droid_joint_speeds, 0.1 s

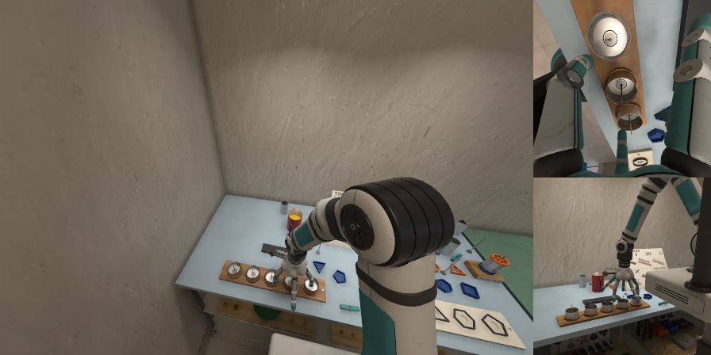R joints -26 22 133 -3 24 96, 404 166 924, 3 -1 -100, 40 -91 2, 140, tips 0 -75 151, 112 -36 130, 46 64 149, -47 64 149, -113 -37 129. Torso joints 748. Base. Camera 27 205 1709, 79 15 -59, 19 -98 0

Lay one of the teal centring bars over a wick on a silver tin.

[0.00, 0.00, 0.00, 0.00, 0.00, 0.00, 0.31, 0.000, 0.091, 0.008, 0.000, 0.000, 0.000, -0.039, -0.051, 0.010, 0.035, -0.049, 0.010, 0.000, 0.000, 0.000, 0.000, 0.000, 0.000, 0.00]
